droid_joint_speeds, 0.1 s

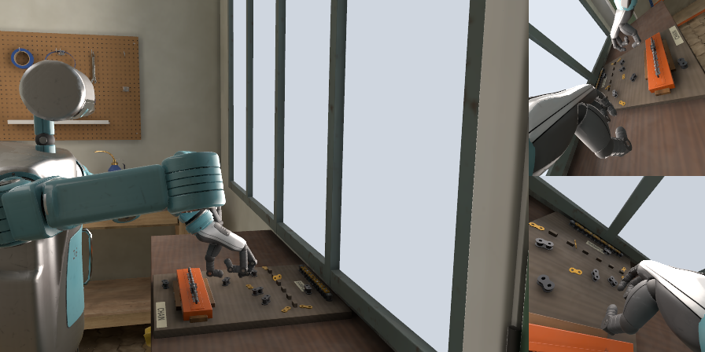R joints 113 20 -105 120 59 -92 121, 481 -60 72, 4 2 -100, 95 -32 3, 19, tips 17 23 106, 17 71 108, 6 44 74. L joints 49 53 -19 119 81 -88 -10, 466 240 102, 0 0 -100, -57 82 0, 15, tips 17 -25 106, 17 -68 108, 6 -43 74. Torso joints 233. Base. Camera 310 -1067 445, 24 96 -13, 97 -24 1

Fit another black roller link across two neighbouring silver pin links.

[-0.09, -0.21, -0.01, -0.97, 0.21, -0.12, -0.11, 0.79, 0.000, 0.000, 0.000, 0.000, 0.000, 0.000, 0.000, 0.000, 0.000, 0.00, 0.00, 0.00, -0.01, 0.00, 0.00, -0.01, 0.84, 0.000, 0.000, 0.000, 0.000, 0.000, 0.000, 0.000, 0.000, 0.000, -0.002, 0.000, 0.000, 0.00]
